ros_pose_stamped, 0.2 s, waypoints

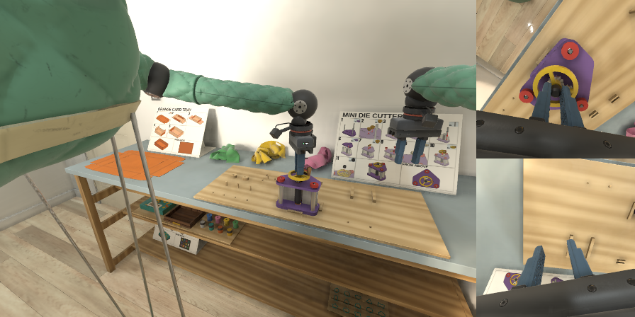R 686 -567 192, 0 0 -100, -31 95 0, 35. L 617 -272 149, 0 0 -100, 90 43 0, 15. Base. Camera -77 -389 458, 84 41 -36, 42 -91 -5
right_pose: {position: {x: 0.6862, y: -0.5674, z: 0.1919}, orientation: {x: 0.159, y: -0.987, z: -0.001, w: 0.000}}
right_gripper: {position: 0.0353}
left_pose: {position: {x: 0.6169, y: -0.2721, z: 0.1486}, orientation: {x: 0.533, y: 0.846, z: -0.002, w: 0.000}}
left_gripper: {position: 0.0149}
base: {forward: 0.0000, left: 0.0000, turn_left: 0.000}

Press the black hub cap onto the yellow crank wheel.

right_pose: {position: {x: 0.6865, y: -0.5676, z: 0.1919}, orientation: {x: 0.159, y: -0.987, z: -0.001, w: 0.000}}
left_pose: {position: {x: 0.6175, y: -0.2717, z: 0.1514}, orientation: {x: 0.533, y: 0.846, z: -0.003, w: 0.000}}
left_gripper: {position: 0.0004}
